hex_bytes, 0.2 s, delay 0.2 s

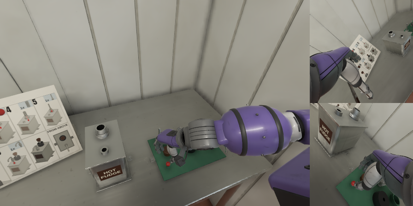R 40 494 316, 0 100 0, -66 0 75, 42, tips 15 18 124, 24 75 126, 6 75 125, -10 41 66. L -459 224 86, 0 100 0, 1 0 -100, 96, tips 15 12 123, 21 -106 124, 4 -106 125, -13 -107 122. Base. Head -27 38. Camera 1423, 0 62 78, 100 0 0

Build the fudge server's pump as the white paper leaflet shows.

8027F481D800800800918800800800800800800800800800800800800800800800800800800000800800800800800800800800800800800800800800800800800
